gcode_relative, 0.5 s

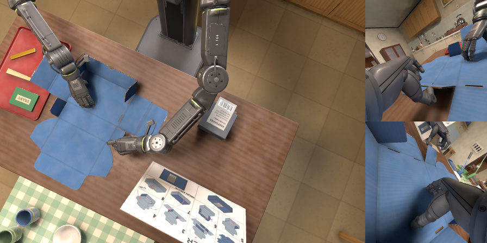R 538 -114 13, 3 2 -100, 73 68 3, 81, tips 13 -9 103, 18 89 104, 3 90 105, -10 90 102, -23 88 86. L 658 90 57, 4 -58 -81, -57 66 -50, 26, tips 14 -13 90, 13 -67 91, 5 -37 62, -8 -34 56, -18 -33 50. Base. Camera 607 342 1047, -12 -5 -99, -41 91 1

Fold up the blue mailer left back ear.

T1 G91 G1 X0.0 Y0.0 Z0.0 A0.0 B0.0 C0.0 S71.5
T1 M100 (thumb) -0.9 -0.7 -0.5
T2 G91 G1 X0.0 Y0.0 Z0.0 A0.0 B0.0 C0.0 S31.3
T2 M100 (thumb) -0.8 2.5 1.0
